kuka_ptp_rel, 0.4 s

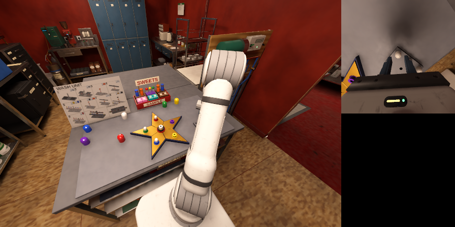R joints 44 26 107 0 47 4, 426 -352 957, 0 0 -100, -74 -67 0, 34. Torso joints 492. Base. Camera -2 114 1529, 66 -32 -68, -44 -90 0

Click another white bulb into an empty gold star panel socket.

PTP_REL {A1 0.07, A2 2.10, A3 0.72, A4 0.01, A5 -2.84, A6 -0.09}
